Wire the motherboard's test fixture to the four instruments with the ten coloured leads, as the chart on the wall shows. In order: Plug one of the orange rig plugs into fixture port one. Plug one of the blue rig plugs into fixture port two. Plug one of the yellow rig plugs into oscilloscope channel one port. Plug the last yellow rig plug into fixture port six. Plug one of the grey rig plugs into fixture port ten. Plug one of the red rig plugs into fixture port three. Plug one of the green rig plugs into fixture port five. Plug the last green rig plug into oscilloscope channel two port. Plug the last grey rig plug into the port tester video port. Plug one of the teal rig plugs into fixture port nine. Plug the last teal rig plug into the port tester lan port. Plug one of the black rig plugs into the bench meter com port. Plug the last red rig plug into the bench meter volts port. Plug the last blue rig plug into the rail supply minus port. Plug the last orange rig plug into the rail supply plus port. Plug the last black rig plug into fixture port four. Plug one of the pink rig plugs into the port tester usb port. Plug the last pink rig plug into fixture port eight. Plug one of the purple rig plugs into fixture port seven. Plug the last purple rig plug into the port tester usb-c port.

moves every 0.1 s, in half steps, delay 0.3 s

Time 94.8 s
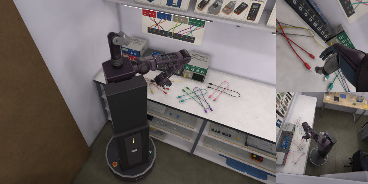C550 R546814524516599498557493582031t513518604i517561605m504561605r489561602l477563592e567720507

hold
R499500502
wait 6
R484494505498494503500e502496501
R471490513494484505500e502490501
R461490519486464502500e503482500
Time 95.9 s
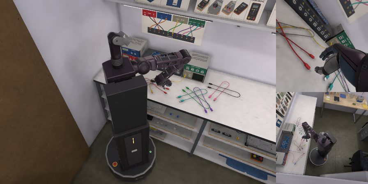C550 R546814524516599498557493582031t513518604i517561605m504561605r489561602l477563592e567720507

R460494521478444499500e503476492
R461496519476426495500
R463494520477414494500
R467496515481408491500
R471496513486406492500e501476491
